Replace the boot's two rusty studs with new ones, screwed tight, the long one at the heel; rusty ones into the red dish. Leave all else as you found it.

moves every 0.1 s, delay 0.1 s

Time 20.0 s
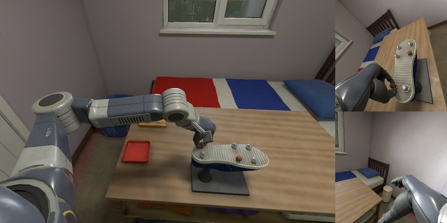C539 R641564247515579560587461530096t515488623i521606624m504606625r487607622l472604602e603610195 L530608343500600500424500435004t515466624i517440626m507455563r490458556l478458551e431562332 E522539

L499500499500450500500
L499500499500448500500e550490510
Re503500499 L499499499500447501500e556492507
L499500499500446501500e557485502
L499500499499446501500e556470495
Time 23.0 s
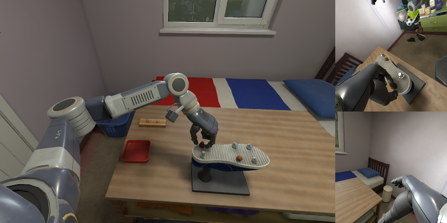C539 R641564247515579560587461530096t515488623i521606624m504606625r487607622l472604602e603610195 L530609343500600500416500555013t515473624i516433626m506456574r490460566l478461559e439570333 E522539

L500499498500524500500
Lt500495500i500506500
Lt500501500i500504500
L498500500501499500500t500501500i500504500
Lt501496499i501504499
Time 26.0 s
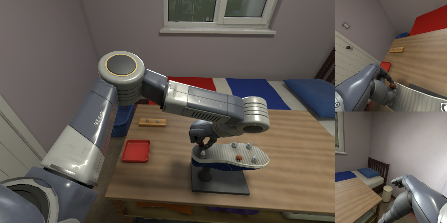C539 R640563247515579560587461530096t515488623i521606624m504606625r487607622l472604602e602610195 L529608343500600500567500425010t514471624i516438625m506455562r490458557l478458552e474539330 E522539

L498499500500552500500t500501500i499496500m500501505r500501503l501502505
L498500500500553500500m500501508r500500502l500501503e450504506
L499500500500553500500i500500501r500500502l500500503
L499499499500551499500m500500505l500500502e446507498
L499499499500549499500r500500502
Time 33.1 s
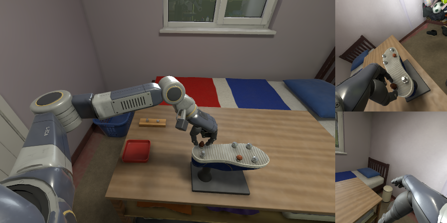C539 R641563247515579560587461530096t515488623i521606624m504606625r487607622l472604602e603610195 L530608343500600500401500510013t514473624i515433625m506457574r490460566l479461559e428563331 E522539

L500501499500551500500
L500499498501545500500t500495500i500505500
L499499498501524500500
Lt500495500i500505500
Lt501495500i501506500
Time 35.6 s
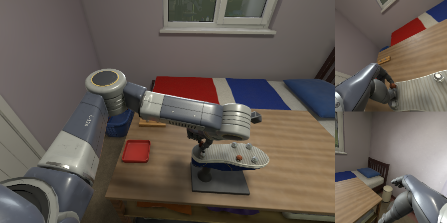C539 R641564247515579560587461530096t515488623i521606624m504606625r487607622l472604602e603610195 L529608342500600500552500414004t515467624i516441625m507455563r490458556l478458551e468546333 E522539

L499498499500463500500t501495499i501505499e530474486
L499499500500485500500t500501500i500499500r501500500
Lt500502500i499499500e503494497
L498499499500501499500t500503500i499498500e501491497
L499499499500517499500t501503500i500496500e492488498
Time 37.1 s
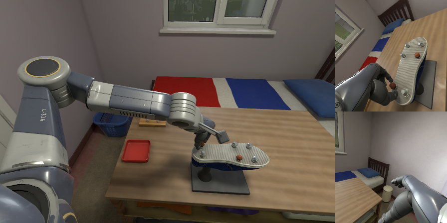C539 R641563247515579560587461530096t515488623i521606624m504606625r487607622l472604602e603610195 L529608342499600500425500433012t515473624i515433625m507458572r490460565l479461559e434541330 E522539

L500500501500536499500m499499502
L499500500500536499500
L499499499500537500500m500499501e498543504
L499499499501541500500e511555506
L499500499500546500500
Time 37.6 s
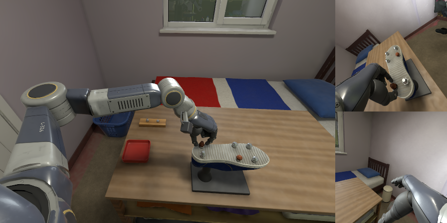C539 R641563247515579560587461530096t515488623i521606624m504606625r487607622l472604602e603610195 L530608343500600500400500497013t515473624i515433625m506457574r490460566l479461559e427557330 E522539

L499501499500549500500
L500500499501551500500
L500500499501539500500e535501507
L499499499500518500500
L498499499
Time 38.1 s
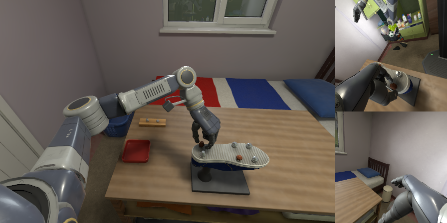C539 R640563247515579560587461530096t515488623i521606624m504606625r487607622l472604602e603610195 L530608342500600499428500569013t515473624i515433625m506457574r490460566l479461559e443570334 E522539

Li500501500
Lt500495500i500505500
hold
Li501506500
Lt500496500i501506500
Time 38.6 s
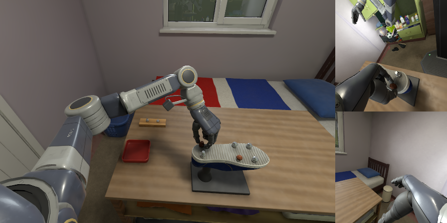C539 R641563247515579560587461530096t515488623i521606624m504606625r487607622l472604602e603610195 L530608342500600499428500570006t515469624i515438626m506457574r490460566l479461559e444569334 E522539

Lt500501500i501506500
Lt500499499i500502499
Lt501494498i501506497m500500499r500500499l500500499
Lt501488497i502510496m500500497r500500497l501500497
Lt501487497i502512496
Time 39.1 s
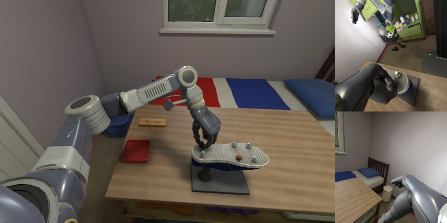C539 R641563247515579560587461530096t515488623i521606624m504606625r487607622l472604602e603610195 L530608342500600500428500570004t515468624i516441625m506457573r490460565l479461558e444569334 E522539

Lm500500497r500500497
Lm500500497r500500497l501500497
Lm500500497
Li502512496m500500497r500500497
Lm500500497r500499497l500500498
hold
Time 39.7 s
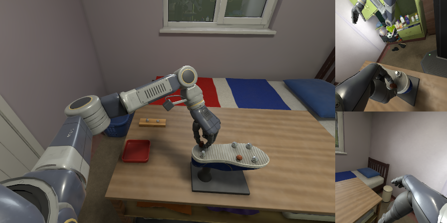C539 R641563247515579560587461530096t515488623i521606624m504606625r487607622l472604602e603610195 L530608342500600500428500570004t515467624i516441625m506456568r490460560l480461554e444569334 E522539

L499500500500487500500m500500497r500499498l500499498
L498500500501465500500e468498494
L498499500501453500500i501512496m500500497r500499498l500499499
L498499500500452499500e466486491
L498500500500454499500
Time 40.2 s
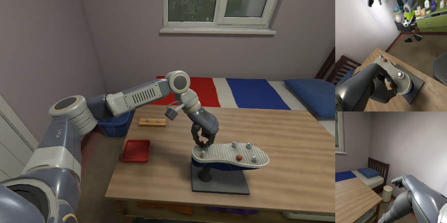C539 R641563247515579560587461530096t515488623i521606624m504606625r487607622l472604602e603609195 L530608343499600500406499533003t515467624i516440625m506456564r490459557l479460552e434568332 E522539

L499500500500457499500m500499499r499499499l500499499
L499499500500459500500
L499499500500460500500e503478501
L499500499500461500500
L498500499500460500500
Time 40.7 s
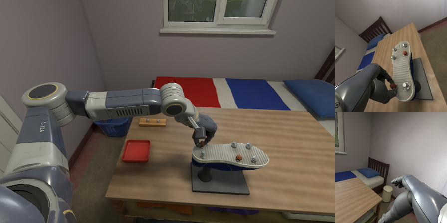C539 R641564247515579560587461530096t515488623i521606624m504606625r487607622l472604602e603610195 L530608343500600500411500455004t515467624i516440625m506455563r490458556l478459551e427556330 E522539

L498500500500456500500
L499500499500451500500e542489510
L499500499500448500500
L499500500500447500500e555495505
L498500499500447500500e555494500
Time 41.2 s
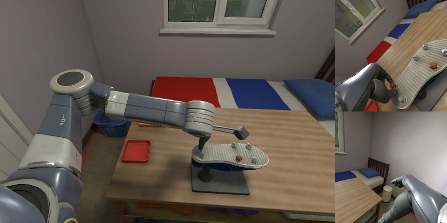C539 R641564247515579560587461530096t515488623i521606624m504606625r487607622l472604602e603610195 L529608343500600500486500401004t515467624i516441625m506455563r490458556l478459551e452550335 E522539

L498500499500447501500t503488496r500499500e554480493
L498500499500447501500e551467486
L498500499500448500500t502490497i501510497e545472484
L499499499500465499500t500496499i500504499
L499499499500487500500t499500500i500499500r500501500e510497496
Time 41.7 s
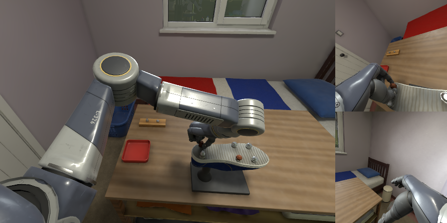C539 R640564247515579560587461530096t515488623i521606624m504606625r487607622l472604602e602610195 L529608343500600500574500432004t515467624i516440625m506455563r490457556l478459551e475539330 E522539

Lt500502500i500499500
L499499500500502500500t500503500i500497500
L499500500500519499500t500504500i500496500
L499500500500540499500t500504500i500495500m500501504r500500503l500500502e473489503
L498499499500551500500r500501504l500501503
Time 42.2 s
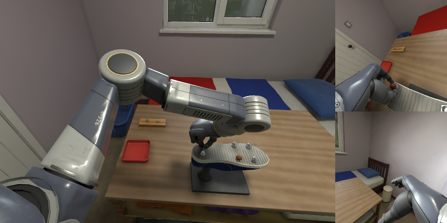C539 R640564247515579560587461530096t515488623i521606624m504606625r487607622l472604602e602610195 L529608343500600500569500428009t515471624i516437626m506455563r490458556l478459551e473538330 E522539

L498499499500553500500m500501508r500503505l501502506e454500506
L499500500500553500500i499499500r500501506l501502505
L499500500500553499500l500500503
L499499499500551499500m500500502r500499503l500500502e445506497
L499499499500549500500m500500502r500500502l500500502
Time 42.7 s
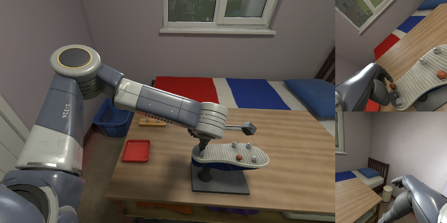C539 R641563247515579560587461530096t515488623i521606624m504606625r487607622l472604602e603610195 L529608343500600500468500405013t515473624i515433626m507457571r490460564l478460557e442537331 E522539

L499499499500545500500m500500502e461511494
L499500500499540499500m500500502r500500501
L500500501499536499500
L499499501500535499500m500499501
L499499500500535499500
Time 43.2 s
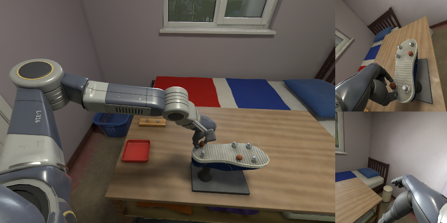C539 R641563247515579560587461530096t515488623i521606624m504606625r487607622l472604602e603610195 L530608342499600500413499450013t515474624i515433626m507457573r490460566l478461559e429544329 E522539

L499500500500536500500e498547505
L500500499501539500500e512560507
L499500499501545500500e524553507
L498501499500549500500
L499500499500551500500
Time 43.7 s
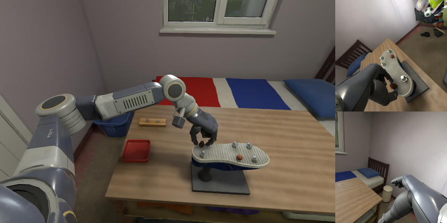C539 R641563247515579560587461530096t515488623i521606624m504606625r487607622l472604602e603609195 L530608343500600500402500521014t515474624i515433626m507456574r490460566l478461559e431568331 E522539

L500499499501543500500t500495500i500506500
L500499499501522500500e521496504
Lt500495500i501506500
Lt500496500i501507500
L498500499500499500500t500496500i501506500
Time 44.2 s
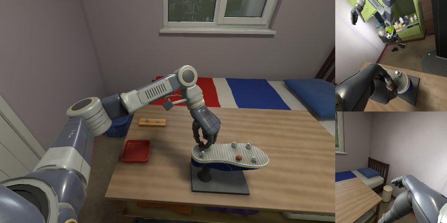C539 R640564247515579560587461530096t515488623i521606624m504606625r487607622l472604602e602610195 L530608342500600500430500571007t515469624i515438626m507456574r490460566l478461559e444571334 E522539

Lt501500500i500503499
L499500500500489500500t501495498i501507497
L498500500500468500500t501490497i502512496m500500497r500500497l501500498e472500495
L497500500500454500500t501486496i502513495
L497499500500451500500m500500497r500500497l501500497
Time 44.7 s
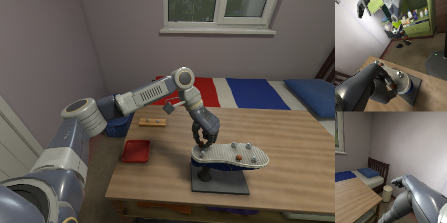C539 R640564247515579560587461530096t515488623i521606624m504606625r487607622l472604602e602610195 L530608342500600500415500553005t515468624i516441626m507456573r490460565l479461559e438571333 E522539

L498499500500453500500t502488496i502514495m500500497r500500497e473483493
L498499500501456500500m500500497l500500498
L498500499501458500500m500500497r500500497l500500498
L498499499500459499500e502485502
L498499499500459500500m500500497r500499497l500499498
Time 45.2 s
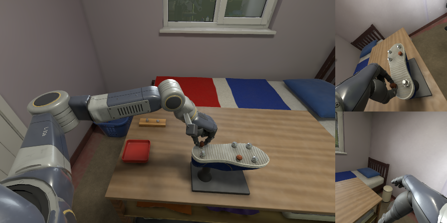C539 R641563247515579560587461530096t515488623i521606624m504606625r487607622l472604602e603610195 L529608343499600500405499470004t514467624i516440626m507456568r490460561l479461555e426562330 E522539

L499500499501459500500
L499500499501455500500m500500497r500499498l500499498e533483509
L498499499500451501500
L499499499500449501500t503489497m500500497r500499498l500499498
L499499499500447501500e556496506
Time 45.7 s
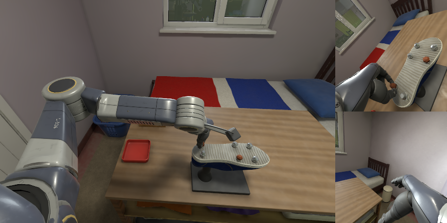C539 R641563247515579560587461530096t515488623i521606624m504606625r487607622l472604602e603609195 L529608343500600499466499406004t514467624i516441626m507456564r490459558l478459552e445554335 E522539

L498500499500447501500e557486500
L499500499501447501500m500499500r499499499e553472494
L499500498501446501500e551463487
L499499499500448501500t502490497i502511496e546466483
L499499499500465500500t501496499i501505499e530479487
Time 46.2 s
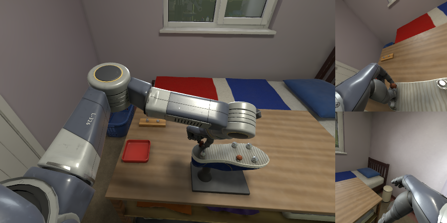C539 R641563247515579560587461530096t515488623i521606624m504606625r487607622l472604602e603610195 L529608343500600500562500421004t515468624i516441625m507455563r490458556l478458551e473541331 E522539

Lt500501500i500499500m500501500r501501500
L499499500t500502500i499499500
L499499500500502500500t500503500i499498499
L499500500500518500500t501504500i500496500
L499500500500539500500t501505500i500494500m500500502r500501502l500501503e473489503
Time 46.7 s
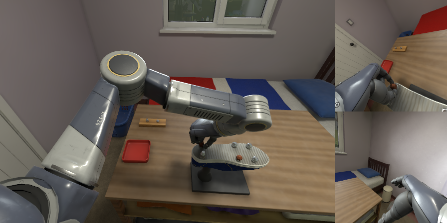C539 R640563247515579560587461530096t515488623i521606624m504606625r487607622l472604602e603610195 L529608343500600500574500433008t514470624i515439625m507456563r491458556l478458551e474538330 E522539

L498499499500551500500t501502500m499501507r500501506
L498499499500553500500m499500506r499501505l501502506e453498506
L499499500499553499500t500499500m500500503
L499499500499552499500m500500502r499499504l500500503
L499500499500551499500m500500502l500500502e447507497
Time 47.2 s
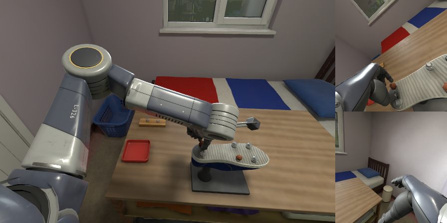C539 R640563247515579560587461530096t515488623i521606624m504606625r487607622l472604602e603610195 L529608343500600500497500400014t515473624i515433626m506456569r490460561l479461556e454536332 E522539

L499500499500549500500l500500502
L499499499500545500500m500500502r500500502e460512494
L499499500500540499500m500500502
L500499501500537499500m500500502r500501501
L500500501500536499500m500500502
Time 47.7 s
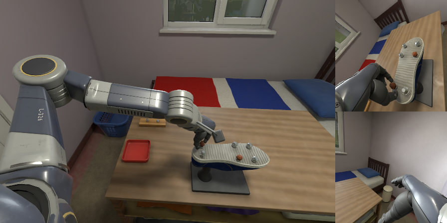C539 R641563247515579560587461530096t515488623i521606624m504606625r487607622l472604602e603610195 L529608342499600500421499439013t515473624i515433626m506457571r490459565l478461559e431541329 E522539

L499500500500536499500m500500502
L499499500500537500500e498550505
L499499499500541500500e514563507
L499501499500546500500e526551507
L499501499500550500500
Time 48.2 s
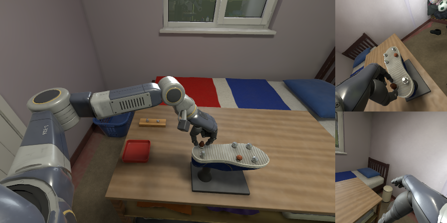C539 R641563247515579560587461530096t515488623i521606624m504606625r487607622l472604602e603610195 L530607343500600500400500505013t515473624i515433626m507457574r490460566l478461559e429565331 E522539

L500500499501552500500
L500499498501539500500
L499499498500517500500e515495503
L498499500500504500500
Li500502500
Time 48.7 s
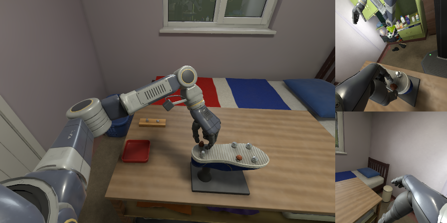C539 R640564247515579560587461530096t515488623i521606624m504606625r487607622l472604602e602610195 L530608342500600499428501570013t515473624i515433626m507457574r490460566l478461559e444571334 E522539

Lt500496500i500506500
L499500499
Lt500496500i500506500
Lt500496500i501506500
Li501506500
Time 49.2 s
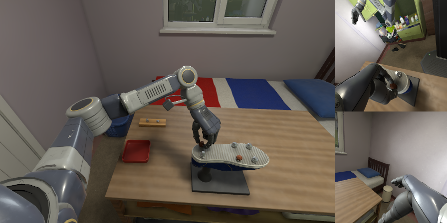C539 R641564247515579560587461530096t515488623i521606624m504606625r487607622l472604602e603610195 L530608342500600499429500570007t515469624i516439626m506457574r490460566l478461559e444571334 E522539

Lt500499500i501503499
Lt500495498i501508497m500500499r500500499
Lt501490496i502512495m500500497r500500497l501500497
Lt501488496i502514495
Lm500500497r500500497
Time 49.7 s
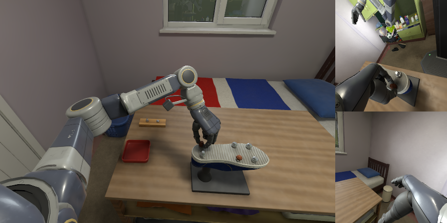C539 R641564247515579560587461530096t515488623i521606624m504606625r487607622l472604602e603610195 L530608342500600499429500570004t515468624i516441626m507456572r490460564l479461558e444571334 E522539

Lt501488497m500500497r500500497l501499498
Lm500500497l501499498
Lm500500497r500500497l500500498
Lm500500497r500499497l500500498
hold
L498500500501486500500m500500497r500499498l500499498
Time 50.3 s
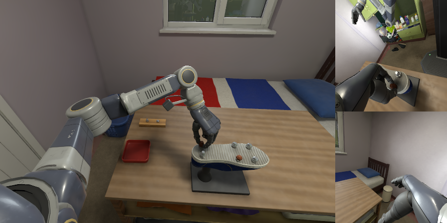C539 R641564247515579560587461530096t515488623i521606624m504606625r487607622l472604602e603610195 L530608342500600499429500570004t515467624i516441626m507456567r490459559l479460553e444571334 E522539

L498500501501464500500
L498499501500453500500m500500497r500499498l500499498e461498491
L497499500500452500500
L498500500500453500500e473482493
L498500500500456499500m500499499r500499499
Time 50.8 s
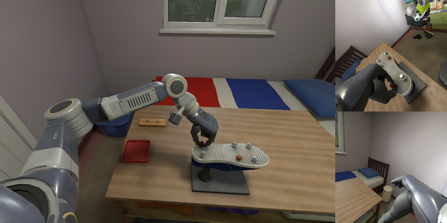C539 R641564247515579560587461530096t515488623i521606624m504606625r487607622l472604602e603610195 L530608343499600500400499507003t515467624i516441626m507456563r490458556l478459551e428567331 E522539

L498500500500458499500
L498500500500459500500e503485503
L498500500500459500500
L498499500500458500500
L498500500500454501500e534485510
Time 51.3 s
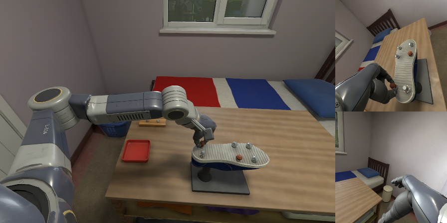C539 R641563247515579560587461530096t515488623i521606624m504606625r487607622l472604602e603610195 L529608343500600500420500440004t515467624i516441626m507455562r490458556l478459551e429560331 E522539

L498500499500451500500
L498499499500448500500e551489508
L498500500500447500500
L498500499500447501500e556485499
L498500498500447501500e554468492
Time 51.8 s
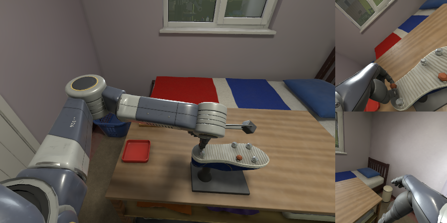C539 R641564247515579560587461530096t515488623i521606624m504606625r487607622l472604602e603610195 L529608343501600500500500400004t515468624i516442626m507455562r490458556l478459551e452555336 E522539

L498500498500446501500t503488496e549461486
L498500499500450500500t502491498i501510497e541468484
L498499499500470500500t500497499i500503499
L498499499500490500500t499501500i500499500e509495496
Lt499502500i500498500
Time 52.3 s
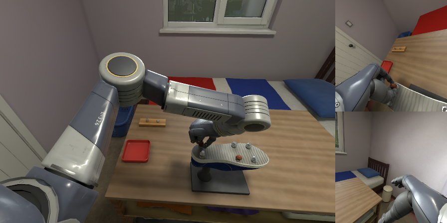C539 R640564247515579560587461530096t515488623i521606624m504606625r487607622l472604602e602610195 L529608343500600500576500435005t516468624i516441626m507455562r490458556l478459551e474540330 E522539

L499500500500505499500t500503500i500497500
L499500500500524499500t500504500i500496500
L499499500500543500500t500504500i499494500m500501505r500500503l500500503e471488503
L498499499500551500500t500502500m500501504r500501504l500501503
L498500499500553500500m500501509r500502507l501502506e452501506
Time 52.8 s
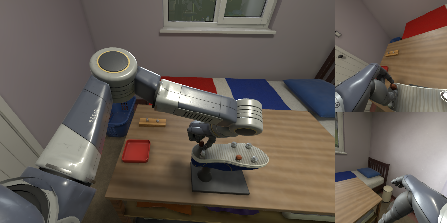C539 R640563247515579560587461530096t515488623i521606624m504606625r487607622l472604602e602610195 L529608343500600500551500414012t515473624i516436626m507456563r490458556l478459551e468536330 E522539

L499500500500553499500r500501504l500501503
L500499500500553499500r500500504
L499499499500551500500m499500502r500500502l500500502e448507496
L499499499500549500500m499500502r500500502
L499499499499544499500r500500502e462514494
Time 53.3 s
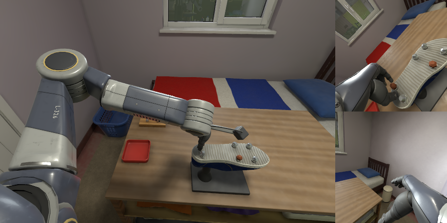C539 R641563247515579560587461530096t515488623i521606624m504606625r487607622l472604602e603610195 L529608342499600500456500410014t515474624i515433626m507457572r490459564l478460556e441538331 E522539

L500500500499539499500r500500502l500500502
L500500501500537499500r500501501
L500499501500537499500
L499499500500537499500l501500501
L499499499500538500500e503553505
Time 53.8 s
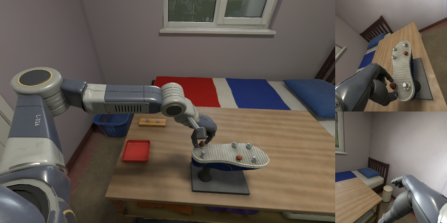C539 R641563247515579560587461530096t515488623i521606624m504606625r487607622l472604602e603610195 L530608343500600500406500466014t515474624i515433626m506457574r490460566l478460559e427549329 E522539

L499500499500542500500e516564506
L499501499500546500500
L499501499501550500500
L500500499501551500500t500498500i500504500
L500499499500535500500t500495500i500506500
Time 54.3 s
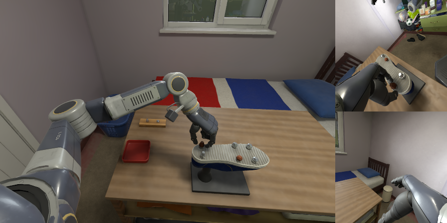C539 R641564247515579560587461530096t515488623i521606624m504606625r487607622l472604602e603610195 L529608342500600500411500546014t515474624i515433626m506457574r490460566l479460560e437572332 E522539

L499499499i500507500
L498499500501502500500t500496500i501507499
Lt500496500i501507500
L498500500500499500500t500496500i500502499
L498500500500497500500t500499500i500503499
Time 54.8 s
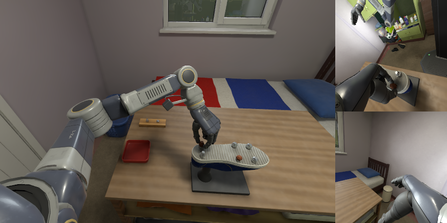C539 R641564247515579560587461530096t515488623i521606624m504606625r487607622l472604602e603610195 L530608342500600500430500571005t515469624i516439626m506457574r490460566l479460560e445572334 E522539

L498500500500481500500t500495498i501508497l500500499e481500497
L498500500501460500500t501491497i502513496m500500497r500500497l500500497
L497499500501451500500t501487496i502515495e460493491
L498498500500451500500t501488497m500500497r500500497
L498498500500453500500t502489497m500500497r500500497l501500498
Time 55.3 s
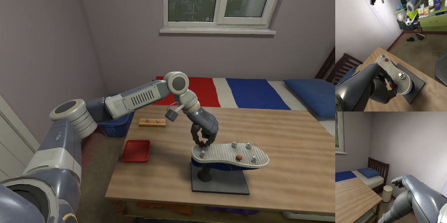C539 R641563247515579560587461530096t515488623i521606624m504606625r487607622l472604602e603610195 L530608343500600500404499529004t515467624i516440626m506456572r490460564l479460558e433570332 E522539

L498498500500456499500m500500497r500500497l501499498
Re500500500 L498498499500458499500m500500497r500500497l501499498e496482499
L498498499500458500500m500500497r500500497l500500498
L498498499501458500500
L498498499501457500500m500500497r500499498l500500498
